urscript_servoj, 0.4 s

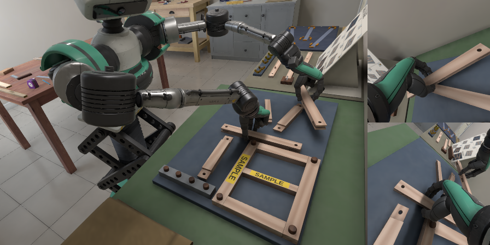R joints -67 146 63 94 121 -36 -35, 524 -19 34, 0 -1 -100, 22 98 -1, 41, tips 15 19 124, 24 75 126, 6 75 125, -10 40 66, -22 39 60. L joints 103 33 -97 75 60 -65 65, 694 166 79, 0 0 -100, -97 -23 0, 24, tips 15 -26 124, 23 -65 126, 6 -65 125, -10 -41 57, -22 -41 51. Torso joints 190. Base. Camera 606 -641 519, -38 73 -56, 92 37 -13
servoj([-1.1687, 2.5493, 1.0938, 1.6398, 2.1074, -0.6332, -0.6176]) # right
rq_move(147) # right
set_thumb([0.015, 0.019, 0.124]) # right
set_index([0.024, 0.075, 0.126]) # right
set_middle([0.006, 0.075, 0.125]) # right
set_ring([-0.010, 0.040, 0.066]) # right
set_little([-0.022, 0.039, 0.060]) # right
servoj([1.7922, 0.5692, -1.6972, 1.3106, 1.0432, -1.1395, 1.1292]) # left
rq_move(191) # left
set_thumb([0.015, -0.026, 0.124]) # left
set_index([0.023, -0.065, 0.126]) # left
set_middle([0.006, -0.065, 0.125]) # left
set_ring([-0.010, -0.041, 0.057]) # left
set_little([-0.022, -0.041, 0.051]) # left
set_torso([0.190])
set_base([0.000, 0.000, 0.0000])

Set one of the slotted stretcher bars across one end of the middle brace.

servoj([-1.1691, 2.5495, 1.0927, 1.6407, 2.1061, -0.6315, -0.6167]) # right
set_middle([0.006, 0.074, 0.125]) # right
set_ring([-0.010, 0.040, 0.067]) # right
set_little([-0.021, 0.039, 0.061]) # right
servoj([1.8229, 0.6171, -1.7306, 1.4700, 0.9901, -1.3766, 1.4976]) # left
rq_move(230) # left
set_thumb([0.018, -0.054, 0.115]) # left
set_index([0.021, -0.049, 0.121]) # left
set_middle([0.005, -0.052, 0.119]) # left
set_ring([-0.011, -0.043, 0.056]) # left
set_little([-0.021, -0.041, 0.051]) # left
set_base([0.000, 0.000, -0.0002])
